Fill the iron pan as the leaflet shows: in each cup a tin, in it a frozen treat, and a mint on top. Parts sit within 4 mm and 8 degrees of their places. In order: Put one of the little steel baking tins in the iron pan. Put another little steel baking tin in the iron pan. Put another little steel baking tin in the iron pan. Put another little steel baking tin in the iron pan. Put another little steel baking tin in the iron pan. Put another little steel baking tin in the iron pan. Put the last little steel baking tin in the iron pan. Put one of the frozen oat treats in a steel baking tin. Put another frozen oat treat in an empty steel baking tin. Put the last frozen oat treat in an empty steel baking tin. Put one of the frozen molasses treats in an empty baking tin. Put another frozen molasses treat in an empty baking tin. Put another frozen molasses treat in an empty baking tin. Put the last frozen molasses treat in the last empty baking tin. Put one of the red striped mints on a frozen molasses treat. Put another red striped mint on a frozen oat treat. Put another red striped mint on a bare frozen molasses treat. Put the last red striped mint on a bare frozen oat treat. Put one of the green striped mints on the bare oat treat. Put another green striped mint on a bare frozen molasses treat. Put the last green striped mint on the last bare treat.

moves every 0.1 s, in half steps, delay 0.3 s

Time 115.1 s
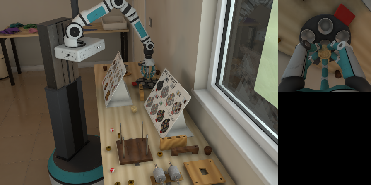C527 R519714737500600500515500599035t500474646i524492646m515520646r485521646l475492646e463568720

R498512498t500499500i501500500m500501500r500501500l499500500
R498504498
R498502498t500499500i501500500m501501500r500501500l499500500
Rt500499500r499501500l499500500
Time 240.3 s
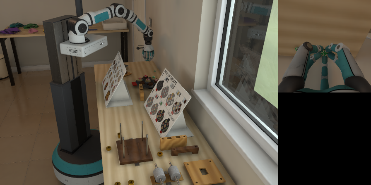C527 R522713829500600500564499576019t500481644i516494644m510513644r490514644l483494644e458590775

R495476389
R495480389m499498499
R497482389
R499484388
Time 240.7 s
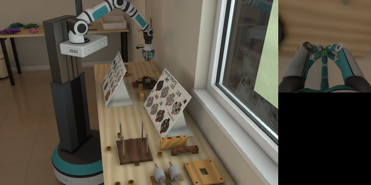C527 R521705806500600501564499576019t500481644i516494644m510514644r490513644l483494644e459573764

R499484388
R499486388
R501486388
R503486387
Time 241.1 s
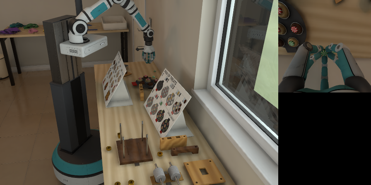C527 R521702782500600501564500577019t500481644i516494644m510513644r490513644l483494644e459563752

R501490388
R501494388
R501502388
R502510390
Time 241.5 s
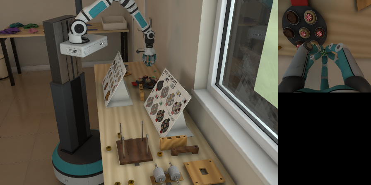C527 R522699758500600500564500577019t500481644i517494644m510513644r490513644l483494644e460557739

R497524399
R495534411
R497532440
R498524466
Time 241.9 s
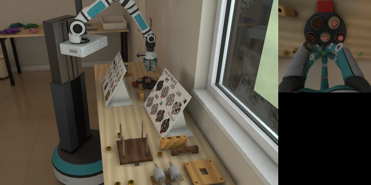C527 R523700735500600501564500577019t500481644i517494644m510513644r490513644l483494644e461556727

R497512486
hold
hold
hold
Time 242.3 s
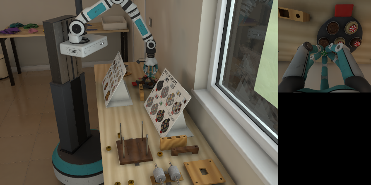C527 R523707721500600500564500577019t500481644i517494644m510513644r490513644l483494644e465560720

hold
R498508500
R498520500
R500532500
R500540502m500499499
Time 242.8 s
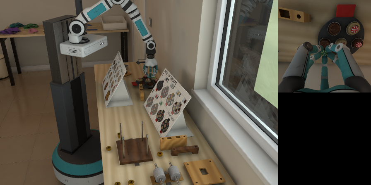C527 R523707720500600500564500576019t500481644i517494644m510513644r490513644l483494644e465560720

R500538502
R498532500r501499499l502500499
R498520498i499500500m499500500r501500500l501500500
R498512498t500499500i501500500m500500501r499500500l499500500
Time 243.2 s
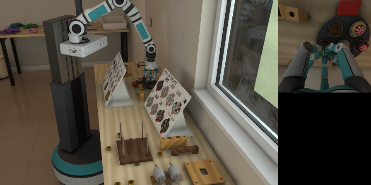C527 R523715721500600500564500576019t500481644i517494644m510513644r490513644l483494644e468565720

Rm500501500r499501500
R496502499
hold
hold
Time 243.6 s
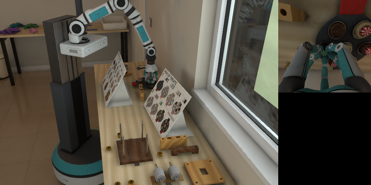C527 R523719721500600500564500576020t500480644i517494645m511514644r490514644l483494645e470569720

hold
R498486502
R500470508t500499500i501499500m501501500r499501500l499499500
R501452528
R505440550500498500500t500499500i502499500l498499500
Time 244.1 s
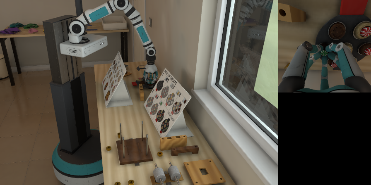C527 R523720721500600500564500576021t500480644i518494645m510515644r489515644l482494645e470569720

R509440571500490500500t500497501i504499501m502503502r498503502l496499501
R512450587500484500500i504499501m503504502r498504502l496499501
R514462597500480500500t500497501i504499501m503504502r498504502l496499501
R515474601502478500500t500498501i503499501r498503501l497500501
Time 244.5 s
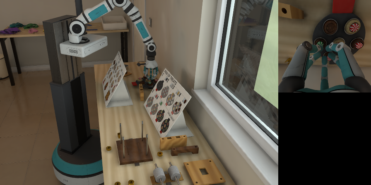C527 R524711727500600500564500577023t500479644i519493644m511515644r488515644l481493645e467563723

R515486603502478500500t500498501i502500501m501502501l498500501
R515494603500478500500r499501501
R514500605500476500500
R514504605502476500500
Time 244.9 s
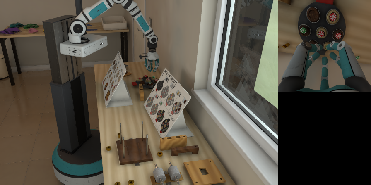C527 R527703747500600500553500585032t500476646i523492646m514519646r486519646l477492646e464561734

R513508603502476500500
R515512603502476500500
R515518601502476500500
R515526599500480500500
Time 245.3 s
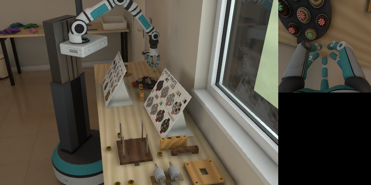C527 R531703770500600500538500593034t500475646i524492646m514520646r485520647l476492646e464566745

R514536587500482498500
R512542573502486498500
R507536548502492500500
R503524526
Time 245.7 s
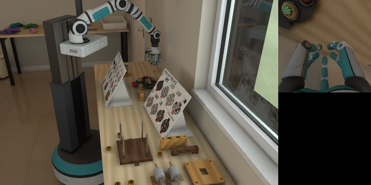C527 R535707791499600499521501598034t500475646i524492646m514520646r485520647l476492646e466578756

R500510510
R498502502
hold
hold
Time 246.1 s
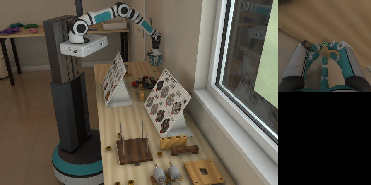C527 R537715803499600499515501599034t500475646i524492646m514520646r485520647l476492646e467590762

R496508499m500499500r501499500
R496522499t500503499i495501498m497495498r503495498l505502498
R496540501t500501500i499500500m500499500r501499500l501500500
R496550501i498500499m499499499r501498499l502500499
R496548499t500503499i495502498m497496498r503495498l505501498
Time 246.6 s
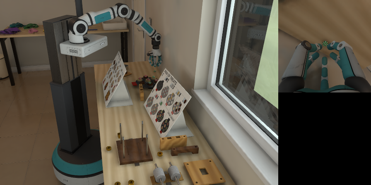C527 R537716803500600500515500599034t500475646i524492646m514520646r485520647l476492646e467591762

R496538499t500499500i501500500m500501500r500500501l499500500
R498524498t500503499i497501499m498497499r502497499l503501499
R498514498t500503499i496501499m497496499r503497498l504502499
R498506498m497496498
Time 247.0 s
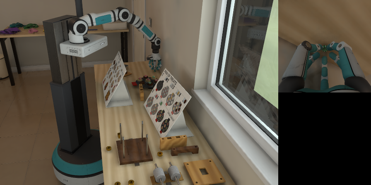C527 R537726804499600500515500599028t500477646i521493645m513517645r488517645l479493645e468599763

Rt500498501i504499502m502503502r499502502l497499502
Rt500500502r497504503
Rt500501502
Rt500502501l497499501
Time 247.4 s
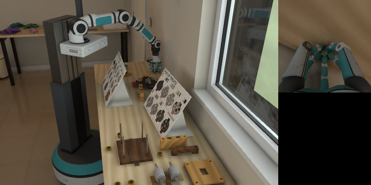C527 R537731803500600500515500599020t500480645i517494644m510514644r490514644l483495644e469603764

Rt500504501
Rt500504500
Rt500505500
Rt500505500
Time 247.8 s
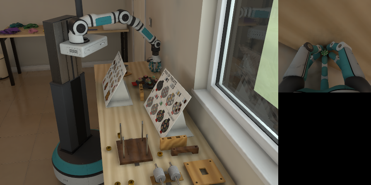C527 R537730803500600500515500599025t500481646i522493646m513517646r488516646l479493646e469602764

Rt500505500
R496500501t500501500i499500500m499499500r501499500l501500500
R496488499t500503498i494502498m496495498r504494497l506502498
R495470495t500503497i493502497m495493497r506492496l507502497
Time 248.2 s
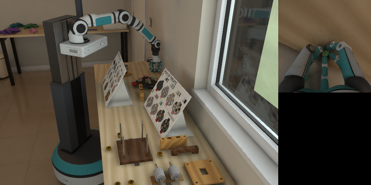C527 R537730803500600500515500599022t500486647i522493646m513518646r488517646l478493646e469602764

R490440481t500505497i493502497r506492496l507502497
R481422465
R471420442t500506497m496497498r504495497
R463432423i499500500
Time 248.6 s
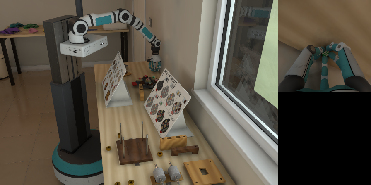C527 R537728803500600500515500599019t500487646i518494645m512516646r488515646l482494645e468599763

R461444412500500500500
R460454408
R459462404
R461466400
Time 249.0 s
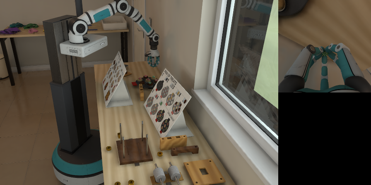C527 R532712792500600500515500599018t500486646i515495644m512515646r489514646l485495644e466579757

R462472397
R462478395
R462482395
R462486395
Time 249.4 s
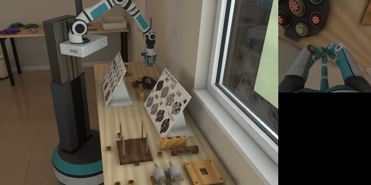C527 R524704772501600501515499599018t500486646i515495644m512515646r489514646l485495644e462563747

R460494398
R461504400
R462518405
R464528419i498499499r505496497l502499500
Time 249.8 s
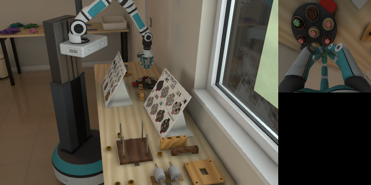C527 R516700749500600501515499599018t500486646i515495644m512515646r489514646l485495644e458554735

R473528444
R484522468
R491512485
hold
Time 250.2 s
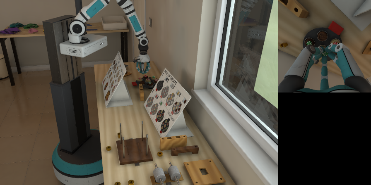C527 R509704730500600501515499599018t500486646i515495644m512515646r489515646l485495644e458552725

R498498498
hold
R498500500
R498508498
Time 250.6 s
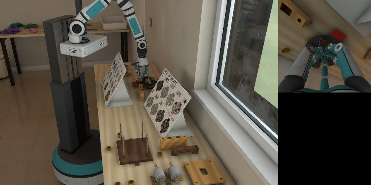C527 R507707725500600500515500599018t500486646i515494643m512515646r489515646l486494644e460554723

R498518498i499501500m496498498r504495497l501501499
R497532496
R497540496
R498538498
R498530498t500504498m497498499r503496498
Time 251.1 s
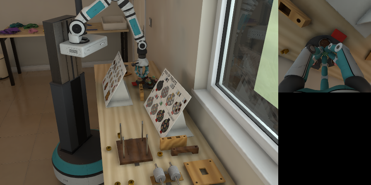C527 R507710725500600500515500599018t500486646i515494643m512515646r489515646l486494644e461555723

R498520498t500501500i500500499m499499500r501499500
R498512498t500499500i501500500m501500500r500501500l499500500
R498506500
Rt500499499i501499500m500501499r500501499
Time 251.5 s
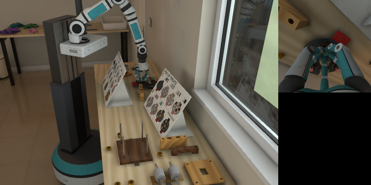C527 R507718725500600500515500599018t500487646i515494644m511516646r489515646l485494644e466561723

Ri502499500m500501499r499501499l498499500
Rt500497500i504499501m502503500r498502500l496499501
Rt500493500i506498501m503505500r497504500l494498501
Rt500492501i506499502m503504501l494498502
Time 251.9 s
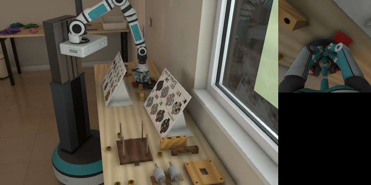C527 R507720725500600500515500599021t500485646i515494644m513516646r488516646l485494644e467563723

Rm501502501r499502501
R498494498i502500502m500500501l498500502
R498484498t500499500m499499500
R500468500500498500500t500496500i503499501m501501500r499502500l497499501
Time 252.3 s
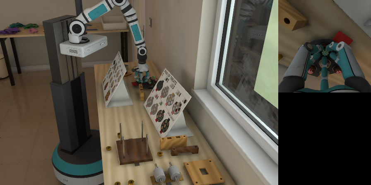C527 R507720725500600500515500599031t500479646i521492645m515520646r485519646l480493645e467563723

R507446505t500493500i506498500m503504500r497505500l493498500
R518430511t500490500i509497500m505507500r495508500l490497500
R528420517t500489500i511497500m506509500r494509500l489497500
R534420520t500489500i512496500m507510500r493509500l489497500
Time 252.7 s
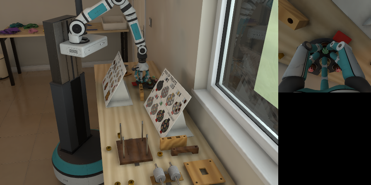C527 R507717725500600500514500599034t500475647i523492646m515520647r485520647l477492647e465561723

R534426518t500489500i512496500m507510500r493510500l489496500
R527442515l491497500
R518460511
R509476506r498502500
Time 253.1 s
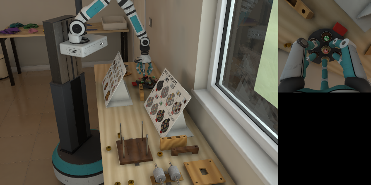C527 R513701729500600500514500599057t500462647i534489646m521529647r479529647l465489647e458552724

Ri501500500m501501500
hold
hold
hold
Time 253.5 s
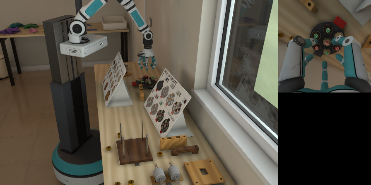C527 R518692731500600500514500599073t500455647i543486646m526536647r474536647l457486647e455549725

hold
R496500499
hold
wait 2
R501504494t500504500i497501500m498497500r502497500l503501500
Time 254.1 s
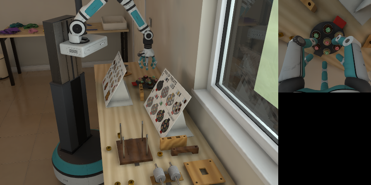C527 R518692731500600500514500599074t500455647i543486646m527537647r473537647l457486647e455549725

R503514485t500508500i494502500m496494500r504494500l507502500
R509528472t500510500i491503500m494492500r506492500l509503500
R513542463t500511500i490503500m493491500r507491500l511504500
R517552462t500506500i489504500m493491500r507491500l511504500
R516552466t500506500i495502500m497495500r504495500l505502500
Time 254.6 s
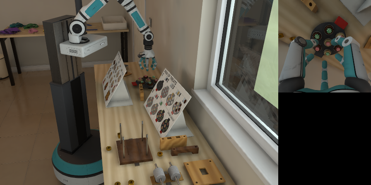C527 R518694729500600500514500599065t500461647i539487647m524533647r476533647l461487647e456550724

R510538476t500505500i495502500m497495500r503495500l505502500
R504522487t500503499i497501499m498497499r502497499l503501499
R501510494t500506498i492502497m495493497r505493497l509503497
Rt500501500i498500500m499499500r501499500l502500500
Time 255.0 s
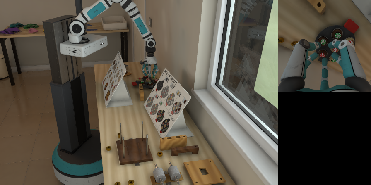C527 R522705722499600500514500599044t500470647i529491647m518524647r482524647l471491647e463558721

Ri500500501
hold
hold
hold
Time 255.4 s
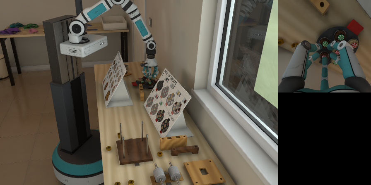C527 R523707721500600500514500599035t500474646i525492646m515521646r485521646l475492646e465561720

R498496500
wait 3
R498508498
R498520498500502500500
R498532498
R498540500
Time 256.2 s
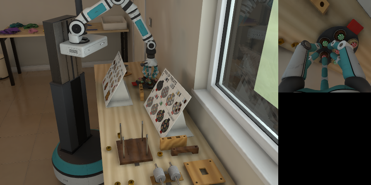C527 R523707721500600500514500599037t500473647i526492647m516521647r484521647l475491647e465560720

R498538500
R496532501
R496522499
R498512498
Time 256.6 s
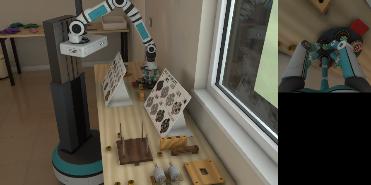C527 R523715721500600500515500599037t500473647i526492647m516521647r484521647l475491647e468565720

R498504498
hold
Rt500502500i498501500m499499500r501498500l502501500
Rt500505500i495502500m497496500r503496500l505502500
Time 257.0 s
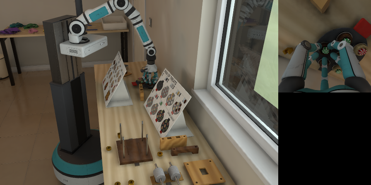C527 R523719721500600500515500599037t500473647i526492647m516521647r484521647l475491647e470569720

Rt500505500r503495500
Rt500505500i495501500m497496500r504495500l505502500
Rt500502500r501498500l502501500
Rt500503499i496501498m498497498r502497498l504501498
Rt500502500i499501500m499499500r501499500l502500500
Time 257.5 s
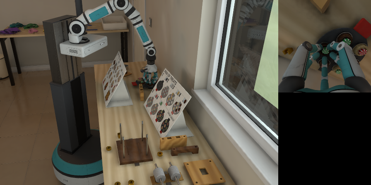C527 R523720721500600500515500599030t500477647i522493647m514519647r486518647l478493647e470569720

Rt500502499i498501499m499498499r502498499l502501499
R498500498i498501499m498498499r502498499l502501499
Rt500499499i499500499m499500499r500500499l500500499
Rt500496500i503499500m502503500r498503500l497499500
Rt500495501i505498501m504505501r496505501l495498501
